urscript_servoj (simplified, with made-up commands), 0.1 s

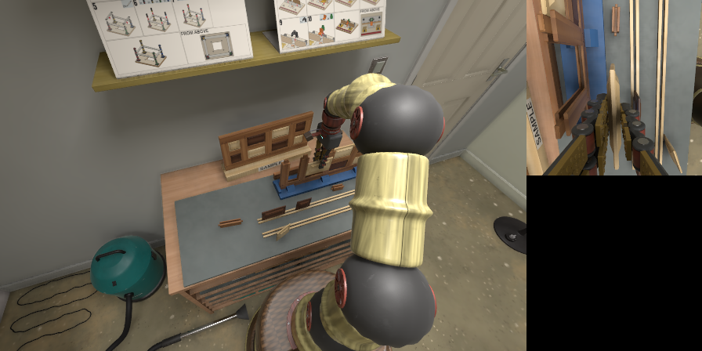R joints 29 3 43 80 -1 54 64, 523 -274 255, 0 -1 -100, -100 4 0, 13. Torso joints 260. Camera 46 161 945, 57 -22 -79, -36 -93 0
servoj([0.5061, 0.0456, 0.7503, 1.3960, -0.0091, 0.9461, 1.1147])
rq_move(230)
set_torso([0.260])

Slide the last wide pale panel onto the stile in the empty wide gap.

servoj([0.5086, 0.1378, 0.6719, 1.2720, -0.0092, 1.0524, 1.1112])
rq_move(241)
